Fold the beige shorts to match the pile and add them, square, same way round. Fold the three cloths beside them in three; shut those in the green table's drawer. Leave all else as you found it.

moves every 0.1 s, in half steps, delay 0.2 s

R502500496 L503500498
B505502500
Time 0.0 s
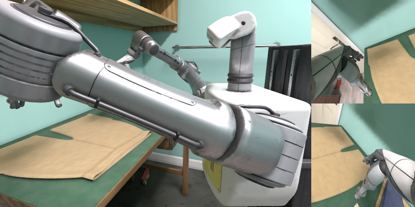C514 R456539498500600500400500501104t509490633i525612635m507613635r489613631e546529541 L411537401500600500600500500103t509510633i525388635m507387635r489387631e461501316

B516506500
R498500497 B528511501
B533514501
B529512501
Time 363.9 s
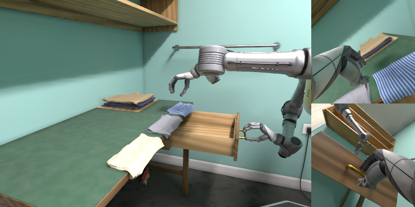C514 R627616523413535534468406513033t515526634i525575635m507575635r489575631e720595573 L530560551471595512587531462038t514476634i525422635m506422635r489421631e552510446

R510420510493500483500e518474529 L522514489505500514500
R508418514494500485500e517474527 L523514491506500513500
R504420519495500486500e510472527 L523516491506500513500
R497422524496498488500e504470529 L522516489506500513500
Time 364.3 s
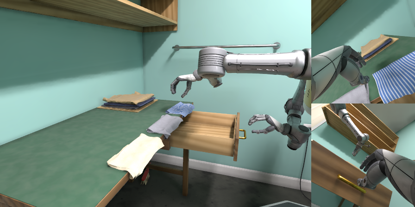C514 R633603522416544533459410516033t515526634i525575635m507575635r489575631e726591577 L532562550465593515585538463038t514476634i525422635m506422635r489421631e552512446

R490426531495498489500e497468534 L522518489505500514500
R485430538496498491500e492466537 L523516491506500513500
R480442548496498491500e489454544 L527520490506500513500
R476456556498498490500 L528522488506500513500
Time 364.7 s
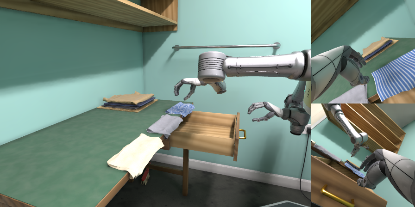C514 R632588528421554530450416519033t515526634i525575635m507575635r489575631e727585584 L536565548457588519581547465038t514476634i525422635m506422635r489421631e552516446

R470470558497500492500e521458527 L526520489505500514500
R468482555498500494500e567494480 L524518488505500511500
R467488557e572508467 L524516488504500509500
R465488561500500497500e534488496 L522516489504500509500
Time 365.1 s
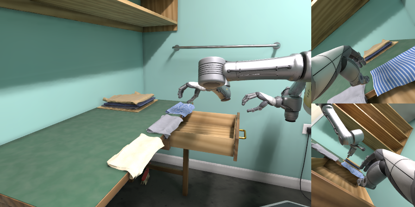C514 R627579538425561527443421521033t515526634i525575635m507575635r489575631e727575592 L541569547449583522576556467038t514476634i525422635m506422635r489421631e553521447

R457490564498500497500e495466528 L520514491504500509500
R453492565498500497500e479456539 L519516492504500509500
R452494563500500497500e475458537 L519514492504500509500
R452494563500500497500e475458534 L519512492504500509500
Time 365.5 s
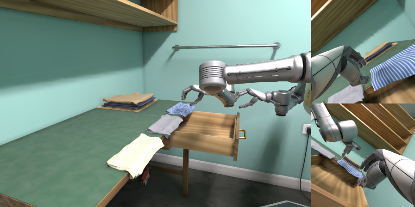C514 R619577551427564526440423521033t515526634i525575635m507575635r489575631e735573591 L545572545443578525572562469038t514476634i525422635m506422635r489421631e554525448

R454496559e476464529 L516510491503500508500
R458498552499502498500 L513508494502500506500
R466498541499502498500 L510508493501498504500
R475498530500500497500 L507504495502500503500
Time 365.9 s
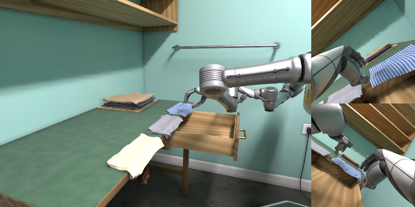C514 R610576563429566525438425521033t515526634i525575635m507575635r489575631e731564598 L549575544438574527568567471038t514476634i525422635m506422635r489421631e555529450

R485498518 L505502497
R495498506 L502500496501500502500e502496506
hold
hold
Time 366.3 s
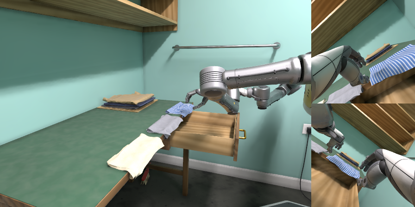C514 R604576570430567525437426522033t515526634i525575635m507575635r489575631e728561601 L550576544437572528566569471038t514476634i525422635m506422635r489421631e555530451

hold
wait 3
R499500496
hold
R500498497
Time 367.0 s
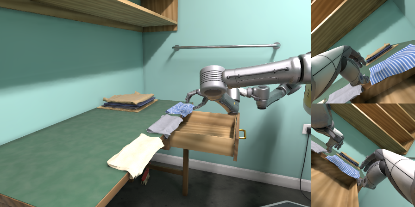C514 R604576571430567525437426522033t515526634i525575635m507575635r489575631e728561601 L550576544436572528566570472038t514476634i525422635m506422635r489421631e555529451

hold
R500498500t500498500i500502500m500503500r500503500 Lt500502500i500498500m500498500r500498500
R492502506t499495500i500506500m500506500r500506500 L503500498t499506500i500494500m500494500r500494500
R484506516t499491500i500509500m500509500r500509500 L503502498t499509500i500491500m500491500r500491500
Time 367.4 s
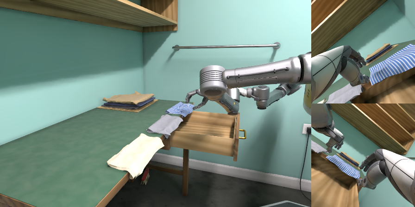C514 R603576571430567525437426522033t515526634i525575635m507575635r489575631e728561601 L550576544436572528566570471038t514476634i525422635m506422635r489421631e555529451

R476510524t498489500i500511500m500510500r500510500e486498505 L503506498501500502500t498510500i500489500m500489500r500490500
R470510531500500503500t498489500i500511500m499511500r500511500e483500504 L503506498t498511500i500489500m500489500r500489500
R466512531t498489500i500511500m499511500r500511500e481504504 L505508497502500503500t499509500i500491500m500491500r500491500
R466514531m500508500r500508500e481508501 L503508498i500495500m500495500r500495500
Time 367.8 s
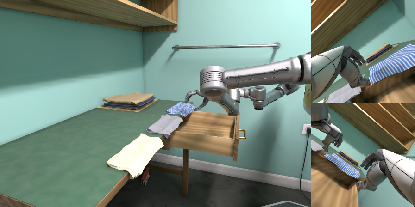C514 R600578575430567525437426522054t513516634i525586635m507586635r489586632e727561601 L550577544436571528566570472058t513486634i525411635m506411635r489411631e555530452

R465514530501500502500e478510501 L503510498502500503500
R465514530e477512499 L503512498
R464514528501500502500e474514498 L503512498500500503500
R462514526501500502500e472514498 L502512499501500504500
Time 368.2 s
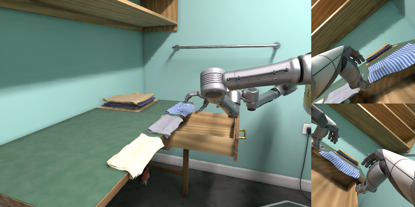C514 R592582581429566525438425522072t511507634i525595635m507595635r489595632e723562601 L551580544434570529564572473072t511493634i525405635m506405635r489404631e556532452

R462514526e470516496 L502512499
R461516525501500502500e468516496 L500514497502500503500
R460514523e465516495 L499516498
R459516522e465516495 L496518498502500503500
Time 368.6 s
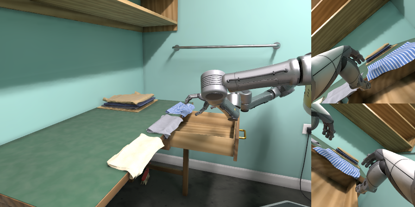C514 R584585587428565525439424521072t511507634i525595635m507595635r489596632e718565601 L551582544433568529563573473072t511493634i525405635m506405635r489404631e557534453

R459516522e464516494 L493518500502500503500
R461516520e462514495 L491520501502500503500
R461514520e461514493 L488520504502500503500
R458514520e460516492 L483518504502500503500
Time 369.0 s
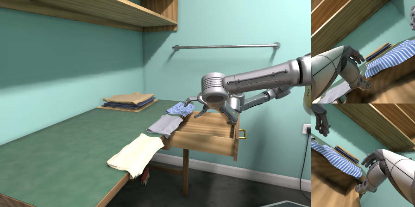C514 R575589592428565525439424521072t511507634i525595635m507595635r489596632e711568600 L550586544431566530561575474072t511493634i525405635m506405635r489404631e558537454

R457516518e457516491 L477516506
R455512517e457514491 L473514510501500502500
R457506516e457512491 L465510513
R459502514e457510491 L459504514
